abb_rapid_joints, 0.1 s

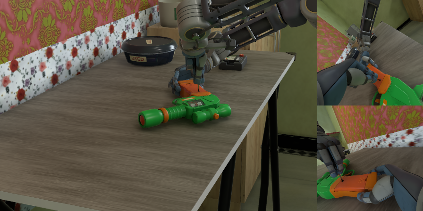R joints 31 79 30 45 44 67 -40, 861 -172 22, -26 85 -45, 96 29 0, 44, tips 12 11 104, 20 67 105, 5 67 105, -9 37 46. L joints -10 58 1 58 49 59 -94, 826 -104 70, -1 -12 -99, -18 98 -12, 0, tips 11 -40 104, 20 -41 105, 5 -43 105, -9 -37 47. Torso joints 398. Camera 664 1171 446, 19 -93 -33, -98 -20 -2
T_ROB_R: MoveAbsJ [31.4,79.4,29.9,45.1,43.7,66.8,-39.7], vmax, fine, tool0;
T_ROB_R: g_MoveTo 43.7;
T_ROB_R: Set_thumb [12.1,10.8,104.4];
T_ROB_R: Set_index [19.5,66.9,105.5];
T_ROB_R: Set_middle [5.2,67.3,105.1];
T_ROB_R: Set_ring [-8.7,36.6,46.5];
T_ROB_L: MoveAbsJ [-9.6,57.8,0.8,57.7,49.1,59.4,-93.6], vmax, fine, tool0;
T_ROB_L: g_MoveTo 0.0;
T_ROB_L: Set_thumb [11.1,-39.6,104.5];
T_ROB_L: Set_index [20.1,-40.7,105.1];
T_ROB_L: Set_middle [5.5,-42.6,105.4];
T_ROB_L: Set_ring [-8.7,-36.7,46.7];
Set_torso [397.8];

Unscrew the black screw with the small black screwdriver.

T_ROB_R: g_MoveTo 28.7;
T_ROB_R: Set_thumb [12.8,28.0,102.0];
T_ROB_R: Set_index [18.9,60.4,105.1];
T_ROB_R: Set_middle [5.1,58.8,103.4];
T_ROB_R: Set_ring [-8.6,36.6,46.4];
T_ROB_L: MoveAbsJ [-9.5,58.1,1.0,58.3,49.2,58.9,-94.3], vmax, fine, tool0;
T_ROB_L: Set_thumb [15.4,-52.0,100.0];
T_ROB_L: Set_index [17.8,-35.3,102.3];
T_ROB_L: Set_middle [4.6,-36.7,102.3];
T_ROB_L: Set_ring [-8.6,-36.7,46.6];
